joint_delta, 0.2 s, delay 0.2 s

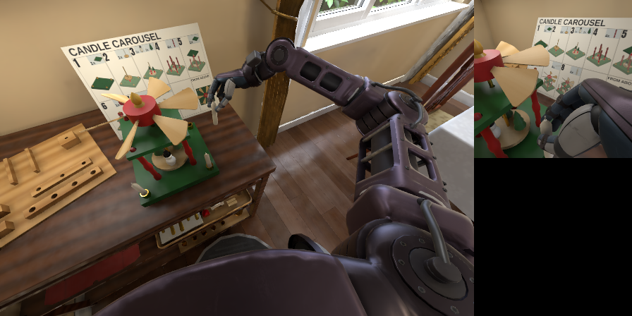R joints 78 48 -69 101 110 -54 28, 489 -34 188, -37 59 -72, 84 54 1, 10, tips 12 25 104, 20 48 105, 5 48 105, -9 34 52, -18 34 47. Torso joints 535. Base. Camera 119 -18 483, 53 -12 -84, -22 -98 0

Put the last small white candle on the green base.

R476317471271441529435490t501503499i500498499m500499499r500500500l500500500
